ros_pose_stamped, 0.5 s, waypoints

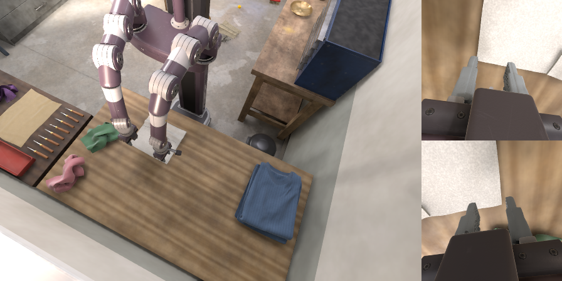R 512 -23 857, 5 -8 -100, 100 -1 5, 40. L 512 190 858, 3 0 -100, -100 1 -3, 40. Base. Camera 705 482 1884, -36 -10 -93, -43 90 7
right_pose: {position: {x: 0.5116, y: -0.0227, z: 0.8572}, orientation: {x: 0.709, y: 0.704, z: -0.010, w: 0.045}}
right_gripper: {position: 0.0403}
left_pose: {position: {x: 0.5118, y: 0.1899, z: 0.8583}, orientation: {x: -0.703, y: 0.711, z: -0.010, w: 0.011}}
left_gripper: {position: 0.0400}
base: {forward: 0.0000, left: 0.0000, turn_left: 0.000}

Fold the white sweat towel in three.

right_pose: {position: {x: 0.5213, y: -0.0237, z: 0.8459}, orientation: {x: 0.709, y: 0.705, z: -0.021, w: -0.021}}
left_pose: {position: {x: 0.5207, y: 0.1896, z: 0.8477}, orientation: {x: -0.703, y: 0.711, z: 0.016, w: -0.014}}
base: {forward: -0.0002, left: -0.0001, turn_left: 0.000}
